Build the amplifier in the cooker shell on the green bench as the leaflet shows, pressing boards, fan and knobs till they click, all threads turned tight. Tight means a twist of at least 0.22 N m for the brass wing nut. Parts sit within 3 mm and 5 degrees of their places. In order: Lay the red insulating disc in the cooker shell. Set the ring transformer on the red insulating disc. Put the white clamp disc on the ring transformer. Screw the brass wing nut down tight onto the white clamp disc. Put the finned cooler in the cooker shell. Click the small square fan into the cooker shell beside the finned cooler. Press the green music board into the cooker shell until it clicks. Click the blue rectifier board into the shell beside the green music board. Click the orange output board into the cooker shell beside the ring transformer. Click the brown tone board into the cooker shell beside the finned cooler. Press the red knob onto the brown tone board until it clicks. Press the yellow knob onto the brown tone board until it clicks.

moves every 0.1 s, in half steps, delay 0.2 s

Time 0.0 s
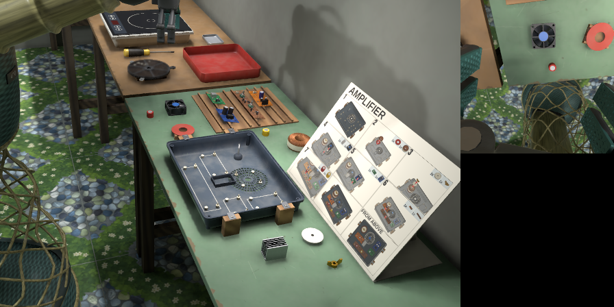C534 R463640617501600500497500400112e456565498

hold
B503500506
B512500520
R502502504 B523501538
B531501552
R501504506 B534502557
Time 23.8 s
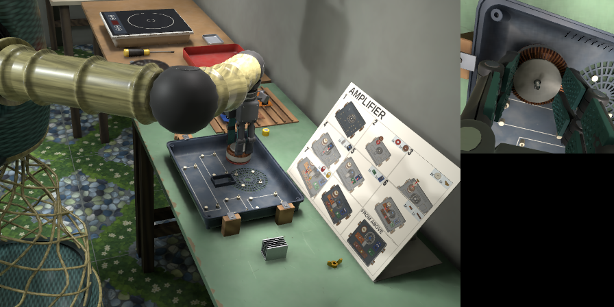C534 R520690550500600500537500407049e486599439

R498498501
hold
R500498500
hold
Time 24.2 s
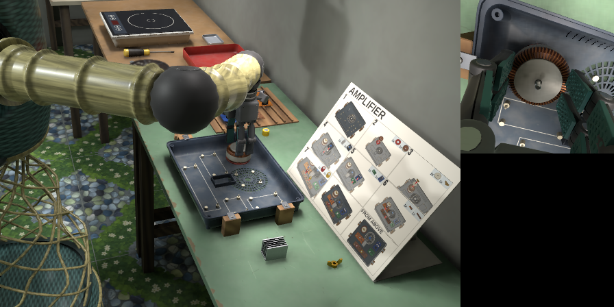C534 R520689550500600500537500407059e486599439

hold
hold
R501478498
R505458489
R521452462500502500500
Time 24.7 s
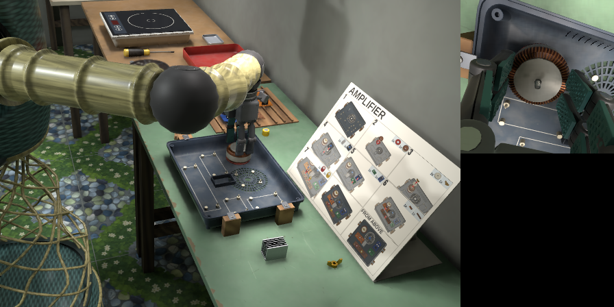C534 R520687550500600500537500407059e486598439

R535460433500504500500e472492451
R549476410500506500500e465506437
R555492399500506500481
R556500395500506500500
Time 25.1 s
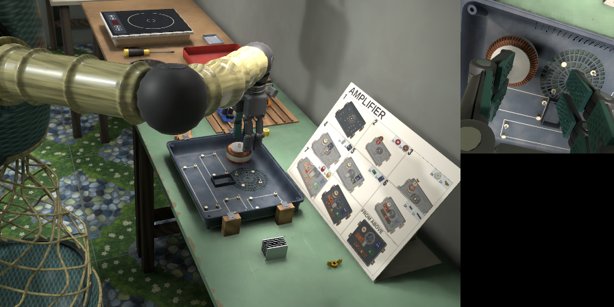C534 R527680537500600500534500406059e480596429

R557500397500508500500
R557500397498508499500
R557500397498508499500
R555500397500510500500e471516461
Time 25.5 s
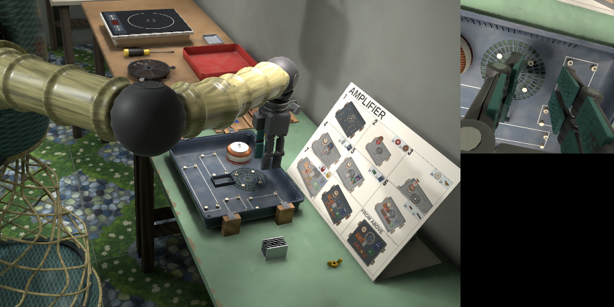C534 R540680514500600500529500404040e472598417

R556500395500510500500
R556500395498508499500
R557498397498508499500
R557498397499508498500
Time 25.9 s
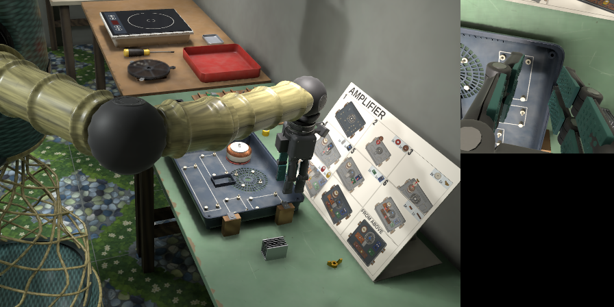C534 R552680490499600500522500403040e466601409

R558498395499508498500
R558500395498508499500
R557504399498508499500
R549516412499506498500e502516499
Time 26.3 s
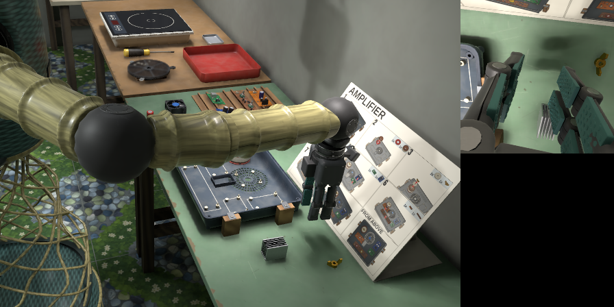C534 R564680467499600500516500401040e463602406

R538530428499504498500e506522502
R524540457e507520504
R512540487e503516503
R502522501
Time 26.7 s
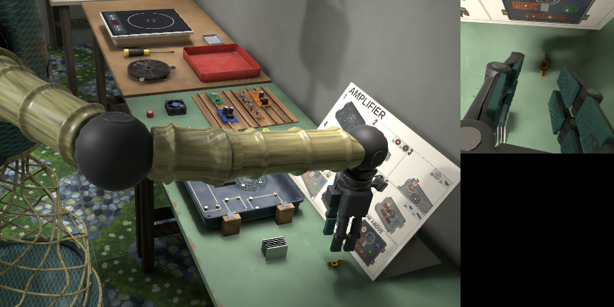C534 R573687450499600500513500401040e464606406

hold
hold
hold
hold
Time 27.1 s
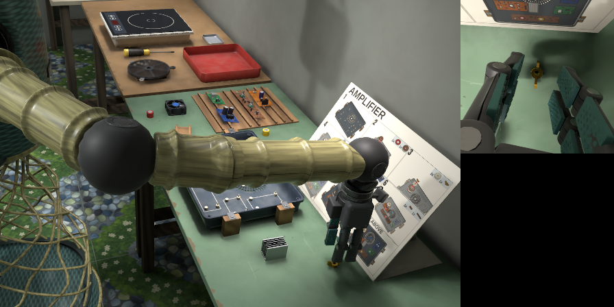C534 R573689450500600500513500401040e464607406

hold
R499498504
hold
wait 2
R496510499500496500500
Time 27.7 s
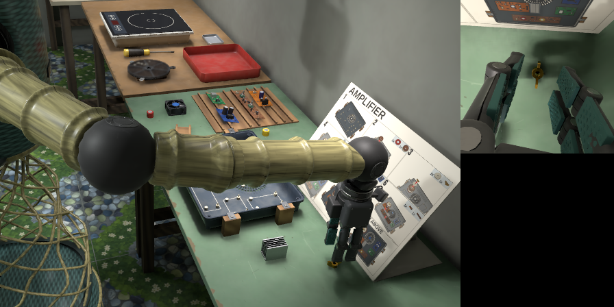C534 R573689451500600500513500401040e464607406

R492524498500492500500
R493534496500492500500
R496536499
R498530501
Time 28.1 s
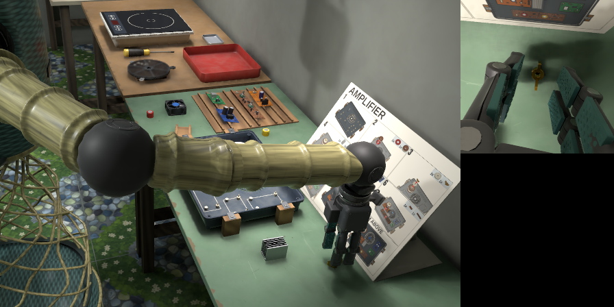C534 R572695450500600500518500402040e464608406

R498522501
hold
R500502500500500500460
hold
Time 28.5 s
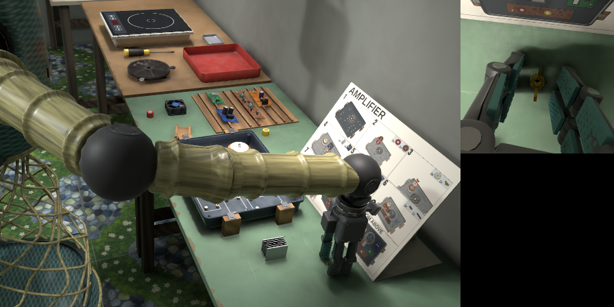C534 R572699450499600500518500402040e465610406

hold
hold
hold
hold
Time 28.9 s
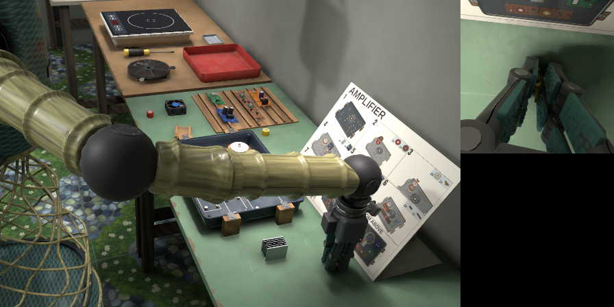C534 R572699450499600500518500402010e465610406

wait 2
R498474501
R496450507
R487426524500496500500
R478420544500490500500
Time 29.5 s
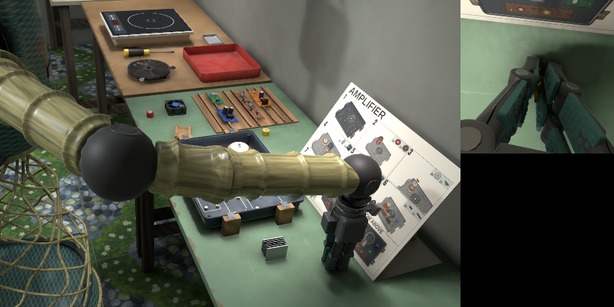C534 R572694450500600500518500402010e464608405

R464432571500482500500
R449456594500476500500
R444480607499474502500e503492505
R443492611501472502500
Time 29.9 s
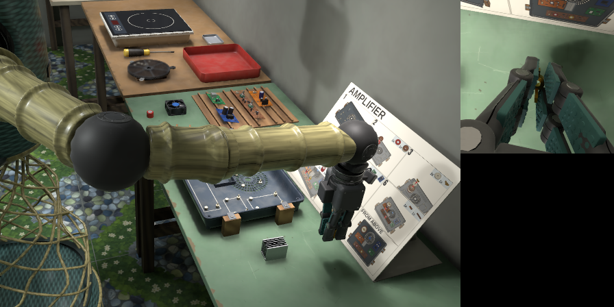C534 R566681462500600500527500404010e462602404

R443500611501468502500
R441500610502466501500
R440500612502466501500
R440500612500466500500
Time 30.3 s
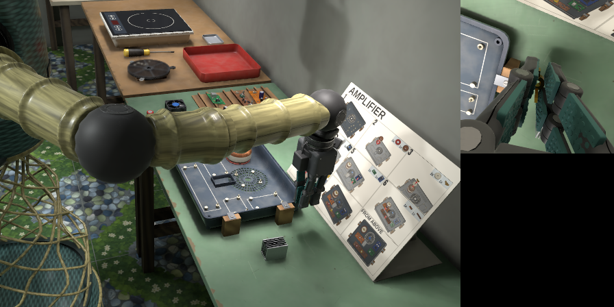C534 R554679485500600500548500412010e465601408

R443500611499466502500e530498535
R443500611501466502500
R441502610502466501500
R443498609500468500500
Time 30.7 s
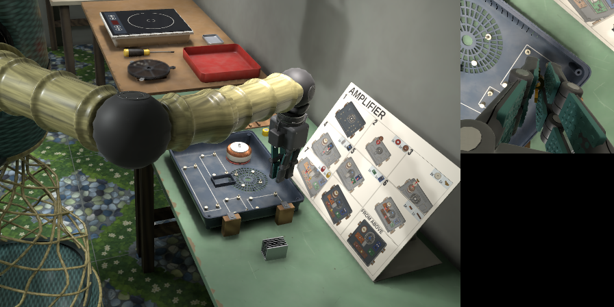C534 R541679509500600499569500427010e472599416

R443498611500470500500
R443500609502472501500e539494562
R446504599502476501500e536500559
R454508585502482501500e532504556
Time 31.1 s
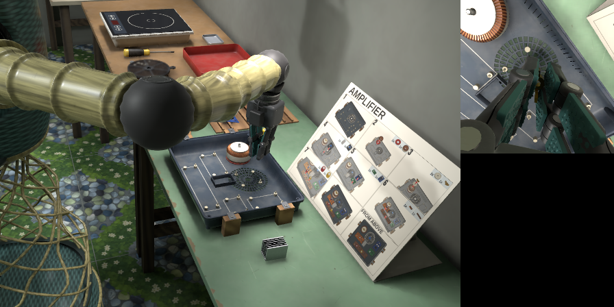C534 R529679533500600499584499446010e480597429

R470520558502488501500
R485528531500494500500
R495522511
hold
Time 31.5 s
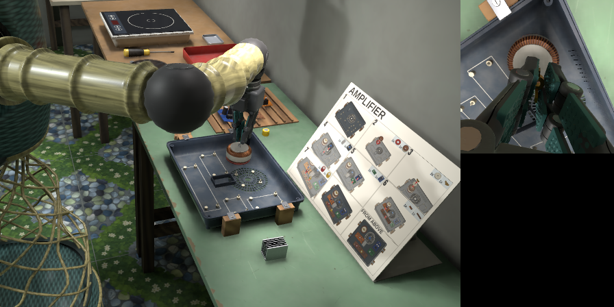C534 R520682549500600500590500457010e485598438

hold
hold
hold
hold
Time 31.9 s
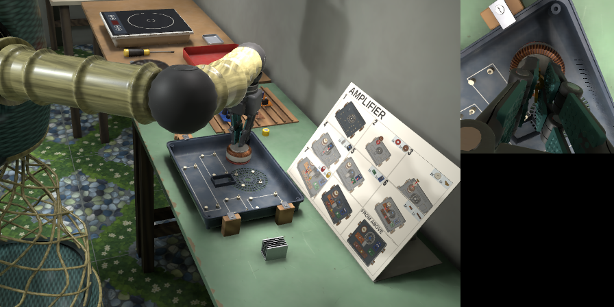C534 R520684550500600500590500457009e486598438

R501500498
hold
hold
hold
R498500499500498500500
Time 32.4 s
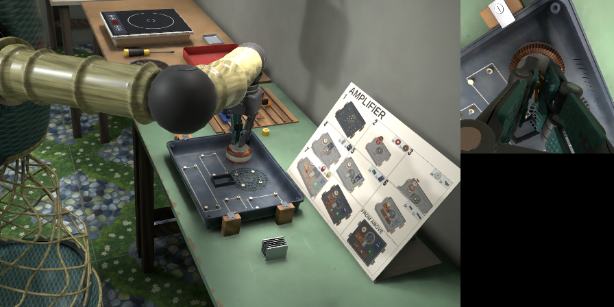C534 R520684550500600500590500457009e486598438

R498502501
R498506501
R500508500
R500508500
R500508500
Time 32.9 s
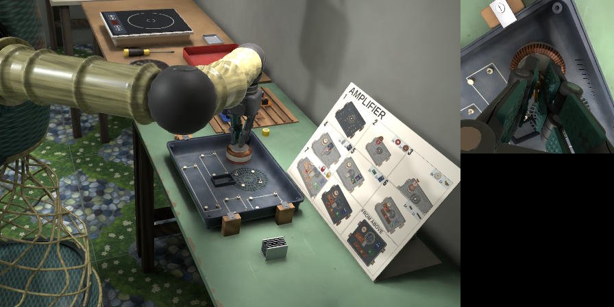C534 R520685550500600500591500458009e486599438

R500510500
R500500500
hold
hold
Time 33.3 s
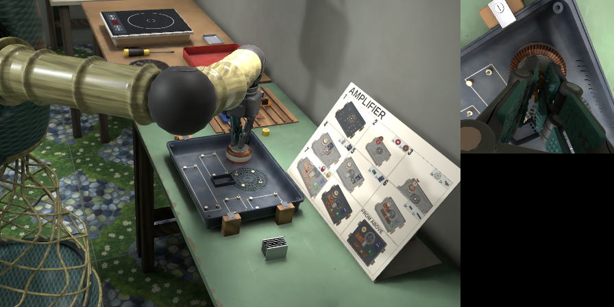C534 R520687550500600500591500458010e486599438

hold
hold
R500496500500500500500
hold
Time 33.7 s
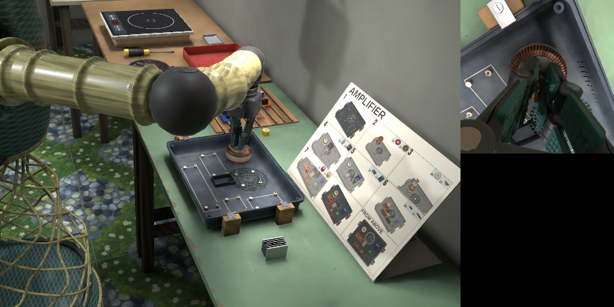C534 R520686550500600500591500458010e486599438

hold
R501500502
R501502502
hold
R499504502
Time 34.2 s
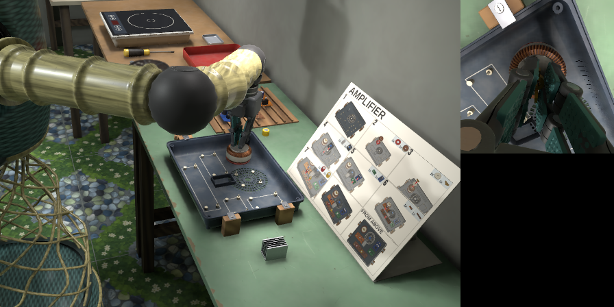C534 R520686550500600500591500458010e486599438

R500506500
R500506500
R501504502
hold
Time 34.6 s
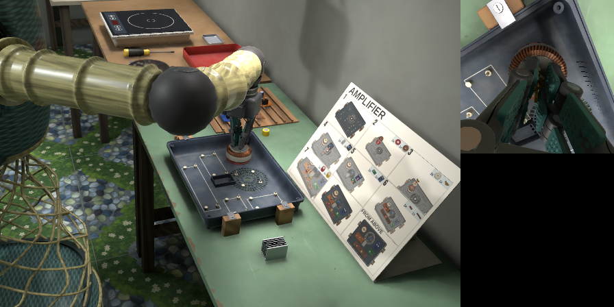C534 R520687550500600500591500458009e486599438

hold
R500504500500542500500
R500504500500586500500
R500504500500602500500e500500500
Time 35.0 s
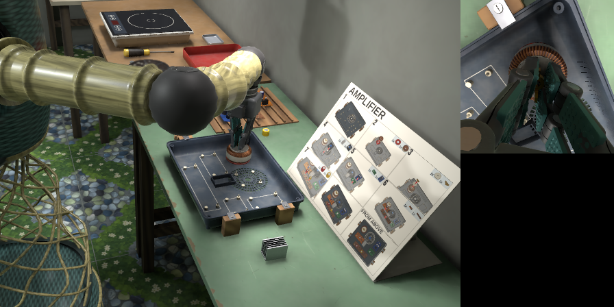C534 R520687550500600500579500439009e486599439

R500504500500604500500
R500504500499606502500
R500504500499606502500
R500504500499604502500e500500500
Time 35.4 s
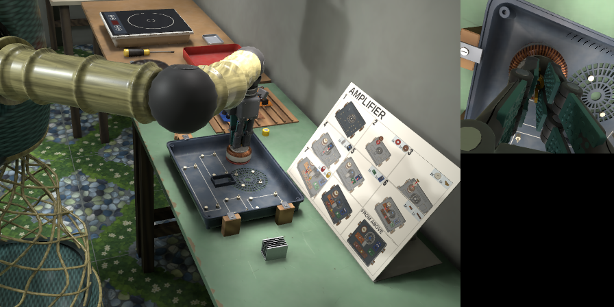C534 R520687550500600500523500403009e486598439

R500504500499604502500
R500504500499604502500
R500506500499604502500e500498500
R500506500499606502500
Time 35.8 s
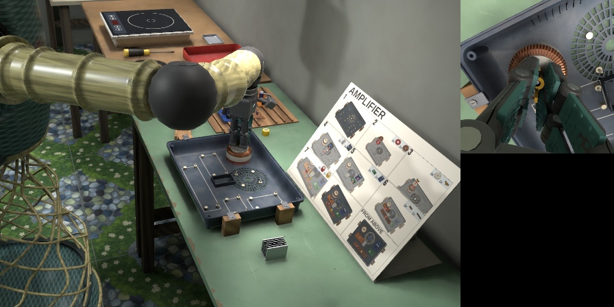C534 R520687550501600500441501419009e486596439

R500506500499606502500
R500506500499604502500e500498500
R500506500499604502500
R500506500501606502500
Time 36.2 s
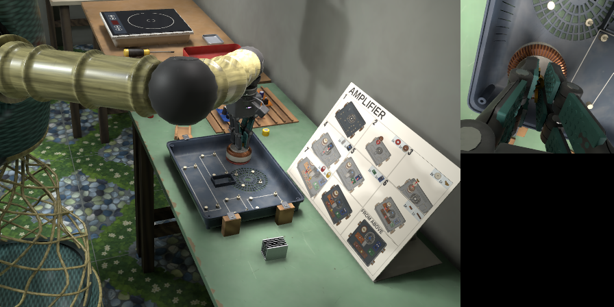C534 R520687550501600500403501475009e486595440

R500506500501606502500
R500506500499604502500e501500502
R500506500499604502500
R500506500499604502500
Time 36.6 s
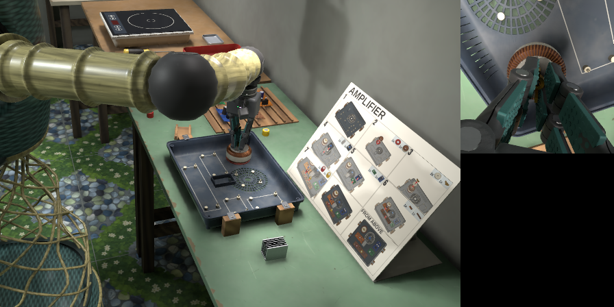C534 R520687550501600500414501550009e486593440

R500506500499606502500
R500506500499606502500e501496504
R500506500499604502500
R500506500499604502500e500498500
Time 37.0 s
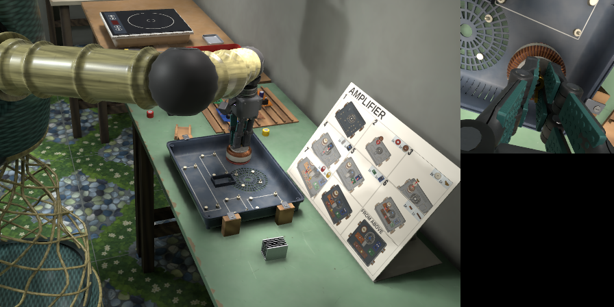C534 R520687550501600499474501597009e486591441

R500506500499606502500
R500506500499606502500
R500506500499604502500e501496504
R500508500499604502500
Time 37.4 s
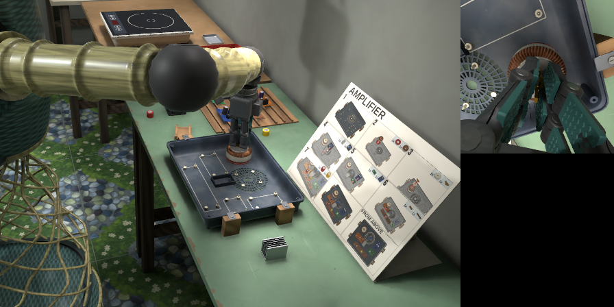C534 R520687550501600499550500587009e486589442

R500508500501604502500
R500508500501604502500
R500508500499594502500e501498502
R500508500499558502500
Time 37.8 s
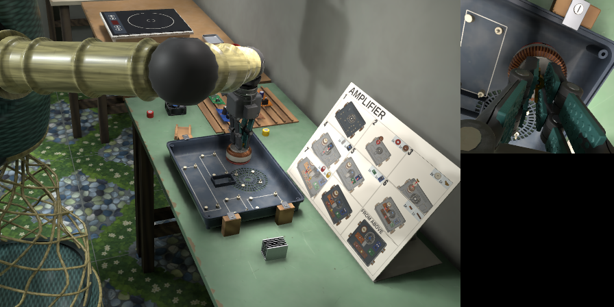C534 R520687550500600500596500527009e485587443

hold
hold
R500500500500500500500
hold
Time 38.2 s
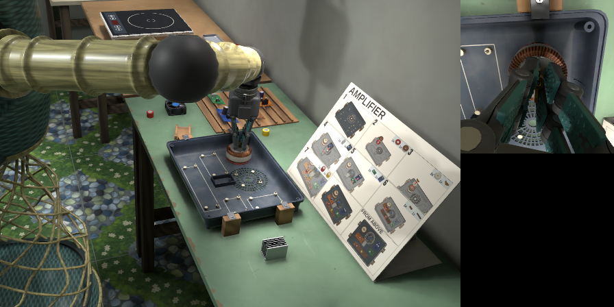C534 R520687550500600500600500503009e486587443

hold
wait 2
R500504500500500500536
R500506500501492502500
R500506500501454502500
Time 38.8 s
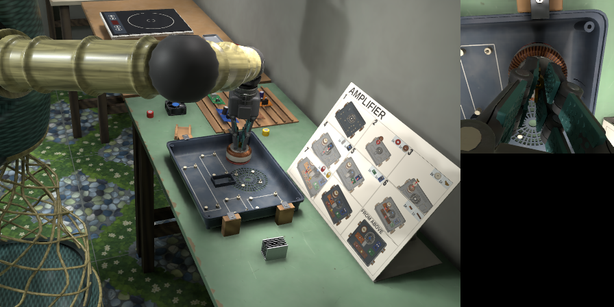C534 R520687550500600500600500503009e485587443

R500502500500416500500
R499498502501400498500
R499498502501398498500e501512496
R500498500500398500500
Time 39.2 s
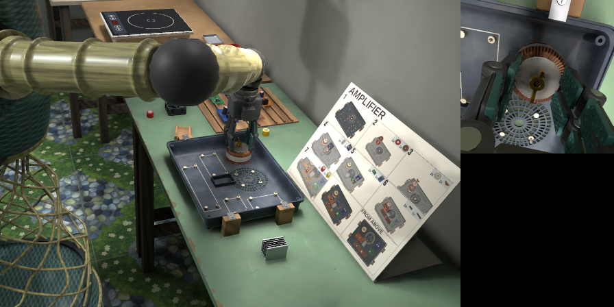C534 R520688550499600500590501544046e486588442

R500500500500398500500
R499498502500398500500e501512496
R498498501501396498500
R500500500501396498500
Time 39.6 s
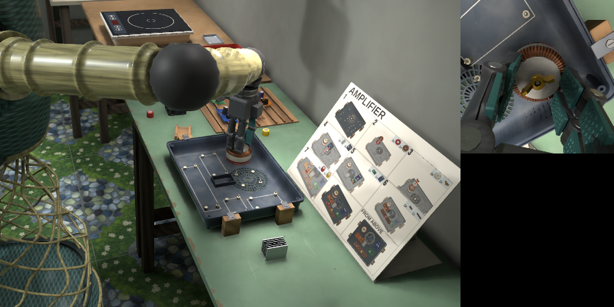C534 R520688550500600499534501594046e486591442

R500498500500398500500
R499498502500398500500e500512494
R499498502502398501500
R500500500500398500500
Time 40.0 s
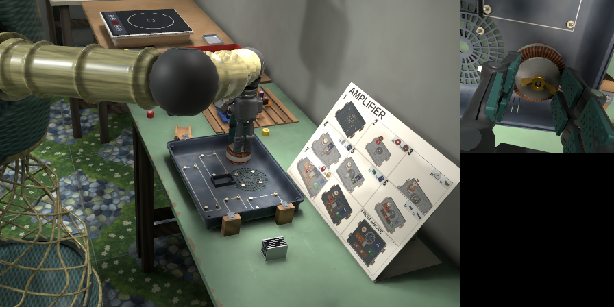C534 R520687550500600499458501591046e486593441

R500500500501398498500
R499498502500396500500e500510494
R500498500500396500500
R500500500500398500500
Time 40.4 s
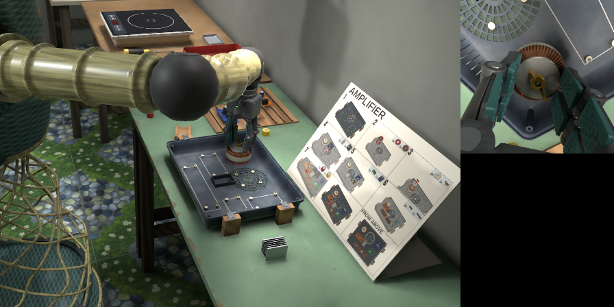C534 R520687550501600500406501535046e486594440

R500500500500398500500
R499498502500398500500e501510498
R498498501501396498500
R498498499502396499500
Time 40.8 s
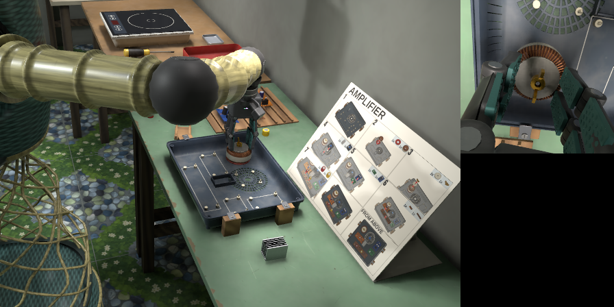C534 R520687550500600500413500451046e486596440

R500498500500398500500
R499498502500398500500e501508498
R499500502500396500500
R500500500500398500500
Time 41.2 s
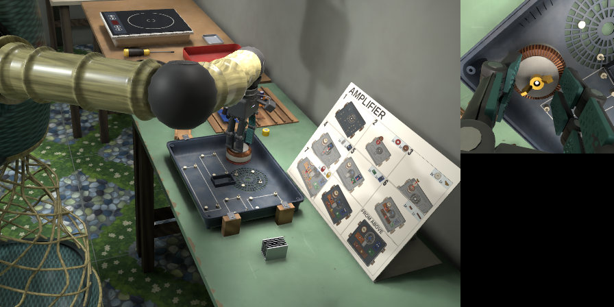C534 R520687550500600500463501407046e486597439

R500498500501398498500
R499498502501398498500e501510498
R499498502500398500500
R500498500500398500500
